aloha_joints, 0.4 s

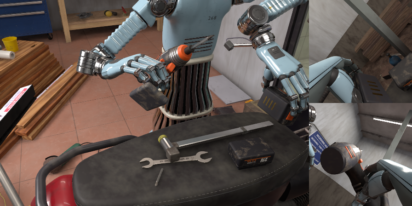R joints 10 52 28 95 121 -46 -59, 569 -376 235, 61 40 -69, 59 35 73, 35, tips 16 63 128, 25 114 128, 7 115 127, -11 116 123, -27 115 106. L joints 110 36 -91 94 55 -78 83, 643 -20 169, -1 21 -98, -100 1 1, 107, tips 19 -29 127, 25 -153 127, 6 -151 127, -12 -151 123, -27 -148 107. Torso joints 306. Camera 1140 -594 598, -78 29 -55, 35 94 0
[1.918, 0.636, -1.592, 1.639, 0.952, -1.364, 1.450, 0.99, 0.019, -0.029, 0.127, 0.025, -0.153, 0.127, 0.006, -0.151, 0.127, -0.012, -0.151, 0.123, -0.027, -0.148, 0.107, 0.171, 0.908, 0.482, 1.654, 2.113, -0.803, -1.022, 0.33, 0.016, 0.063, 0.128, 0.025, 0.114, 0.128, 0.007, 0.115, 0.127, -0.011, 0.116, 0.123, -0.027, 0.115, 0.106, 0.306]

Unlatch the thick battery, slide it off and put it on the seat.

[1.885, 0.573, -1.705, 1.573, 0.875, -1.413, 1.371, 0.85, 0.019, -0.044, 0.128, 0.025, -0.139, 0.131, 0.006, -0.143, 0.128, -0.012, -0.149, 0.124, -0.027, -0.148, 0.107, 0.214, 0.840, 0.537, 1.610, 2.096, -0.881, -1.350, 0.19, 0.018, 0.075, 0.126, 0.024, 0.105, 0.126, 0.006, 0.111, 0.126, -0.011, 0.113, 0.122, -0.027, 0.114, 0.106, 0.307]
